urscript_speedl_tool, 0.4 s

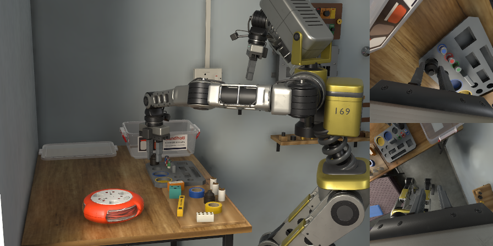R 240 272 1941, -17 99 0, 2 1 100, 30. L -105 552 1827, 0 100 -1, 74 -1 -67, 33. Base. Camera 594, 0 23 97, 100 -1 0

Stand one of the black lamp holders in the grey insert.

speedl(in_tool([0.000, 0.000, 0.000, 0.00, 0.00, 0.00]), a=5) # right
rq_move(186) # right
speedl(in_tool([0.000, -0.001, 0.016, 0.00, 0.00, 0.00]), a=5) # left
rq_move(183) # left
set_base([0.000, 0.000, 0.000])
